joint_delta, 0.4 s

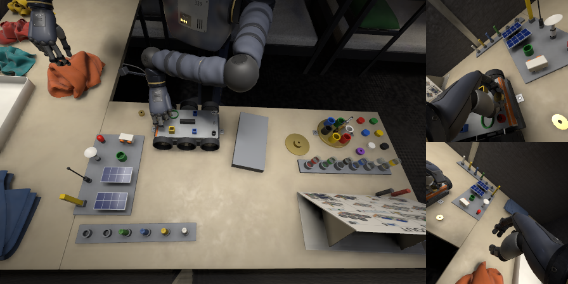R joints 97 77 -79 119 89 -70 19, 482 -292 243, 0 1 -100, 91 42 0, 25, tips 15 27 124, 24 67 125, 6 67 125, -10 40 66, -21 39 59. L joints 94 14 -107 111 60 -99 131, 475 29 77, 0 0 -100, -84 -54 0, 18, tips 15 -32 123, 23 -65 125, 5 -65 125, -10 -40 62, -21 -40 56. Torso joints 700. Base. Camera 806 360 744, -44 -14 -89, -41 91 6

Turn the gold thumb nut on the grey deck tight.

R496503498501498506498499t500500500i500500500m500500500r500500500l500500500 L522577463575400661292484t500483494i499509497m500510496r500500496l500500497 T503 B500500500
